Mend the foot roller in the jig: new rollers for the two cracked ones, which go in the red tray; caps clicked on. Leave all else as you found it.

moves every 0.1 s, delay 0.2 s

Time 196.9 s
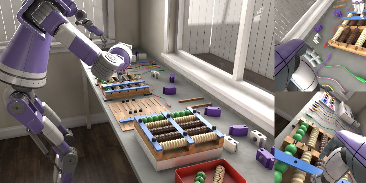C523 R474636606501600501474499596026t515518624i515575625m506544574r490541565e467585511 L432607685500600500402500520061t515491624i521415625m504415625r488415622e344523692

hold
hold
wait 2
R500501500
hold
R500501500
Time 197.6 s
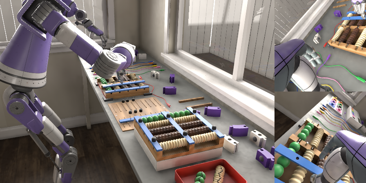C523 R474636606500600500468500595026t515518624i515575625m506544574r490541565e468584512 L433607685500600500402500520061t515491624i521415625m504415625r488415622e344523692

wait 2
R500506500500499500500t500504500i500496500
R499511501
R499513501t500504500i500496500
R500510501t500503500i500496500
R500507500t500503500i500496500
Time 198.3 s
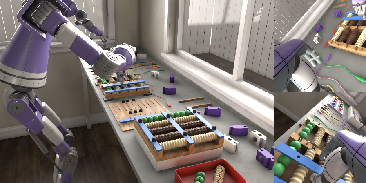C523 R474639606500600500467500594021t515522624i515572625m506544574r490541565e467586513 L433607685500600500402500520061t515491624i521415625m504415625r488415622e344523692

R500505500t500503500i500496500
Rt500503500i500496500
Rt500503500i500496500
Rt500503500i500496500
Rt499504500i500495500
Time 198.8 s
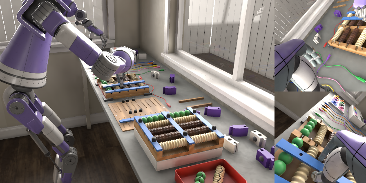C523 R474642606500600500467500594014t515526624i515567625m506544574r490541565e466587513 L432607685500600500402500520061t515491624i521415625m504415625r488415622e344523692

Ri500495500
Rt500504500i501495500
Rt501500500i500499500
R500499500t501507498i501493497m500500499
R500493500t501514496i502486495m500500497r500500497
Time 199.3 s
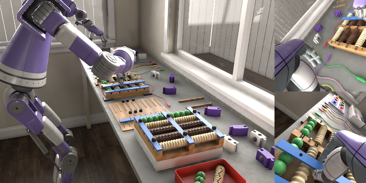C523 R474642606500600500467500594008t515529624i516562626m506544574r490541565e466587513 L432607685500600500402500520061t515491624i521415625m504415625r488415622e344523692

R500486500t501518494i503483493
R500479502i503484494m500500497r500500497
R498477506t502518494i503484494m500500497r500500497e508490503
R493482520m500500497
R489490535t502517495i502483494m500500497r500500497
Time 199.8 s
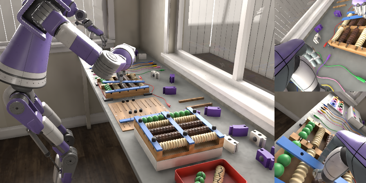C523 R474636606500600500467500594006t515531624i516560625m507544571r490541562e468584513 L432607685500600500402500520061t515491624i521415625m504415625r488415622e344523692

R485498547
R484499552m500500497r500501497
R482500555
R483499553
R483501554m500500497r500501498
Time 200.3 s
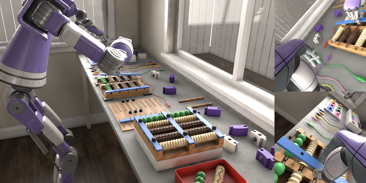C523 R467632626500600499467500594006t515531624i516560625m507544567r490541558e469586534 L433607685500600500402500520061t515491624i521415625m504415625r488415622e344523692

R484504549
R489514533
R495522515501501499500
R500521503
R500514500
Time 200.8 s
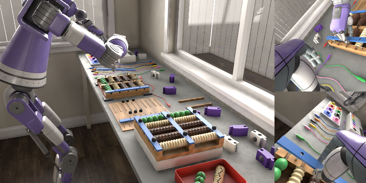C523 R460636649500600499467501594006t515531624i516560625m507544563r490542556e464587554 L432607686500600500402500520061t515491624i521415625m504415625r488415622e344523692

hold
hold
hold
hold
R500500499
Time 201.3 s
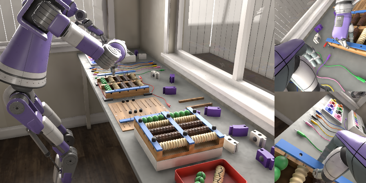C523 R459641649500600500468500595006t515531624i516560625m507544563r490542556e463588554 L432607685500600500402500520061t515491624i521415625m504415625r488415622e344523692

R501500498500501500500
R501501499
R500502500
R500502500
R500503500
R500503500
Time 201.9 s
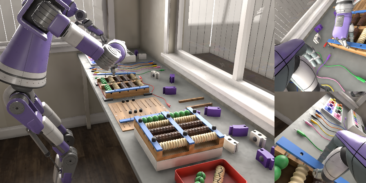C523 R460641649500600500469500595006t515531624i516560625m507544563r490542556e463589554 L432607685500600500402500520061t515491624i521415625m504415625r488415622e344523692

R500503500
hold
hold
hold
R500501500
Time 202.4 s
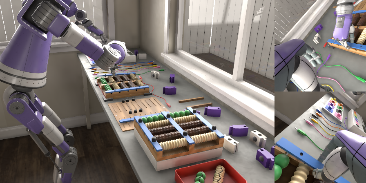C523 R460642649500600500469500595006t515531624i516560625m507544563r490542556e462589554 L432607685500600500402500520061t515491624i521415625m504415625r488415622e344523692

R500503501
R500504501e501498502
R500504501
R500503500
R500503500
R500502500
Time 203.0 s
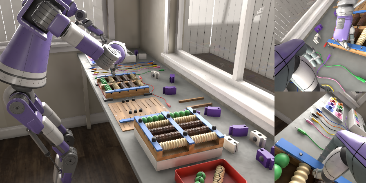C523 R460644649500600500469500595006t515531624i516560625m507544563r490542556e462589554 L432607685500600500402500520061t515491624i521415625m504415625r488415622e344523692

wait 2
Rt500509498i501492498
R500500500500501500500t500501500i500499500
Rt500499500i500501500
R500500500t500499500i500501500
Rt500498500i500502500
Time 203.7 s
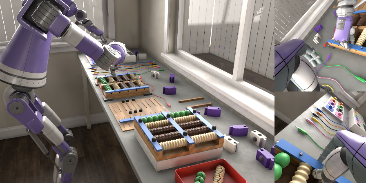C523 R460644649500600500469500595008t515529624i515561626m507544563r490542556e462589554 L432607685500600500402500520061t515491624i521415625m504415625r488415622e344523692

R500497500t501498500i500503500
R500489500t500491500i499510500m500500503r500499504
R501480497t500490500i500512500m500499504r500499505
R505479484t500493500m500498505r500499505
R510482468t500497500m500499507r500499506
